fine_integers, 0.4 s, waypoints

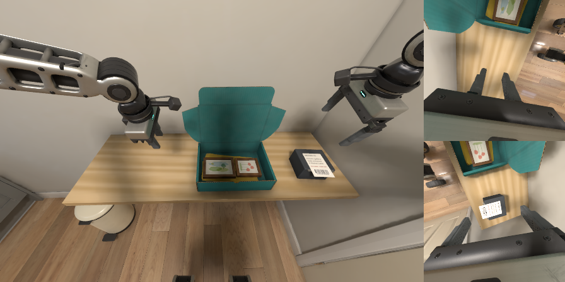R 436 -350 302, 26 0 -97, 97 0 26, 110. L 436 170 242, 26 0 -97, -97 0 -26, 35. Base. Head 0 45. Camera 121 0 548, 71 0 -71, 0 -100 0
43588,-34962,30201,20832,20788,2798,11000,43606,16966,24152,-20823,20780,-2742,3517,0,0,0,-3,7845

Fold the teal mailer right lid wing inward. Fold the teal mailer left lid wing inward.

47588,-33963,30201,21392,21459,2580,7240,48605,15965,25152,-20824,20782,-2738,3753,8,-1,0,15,7841
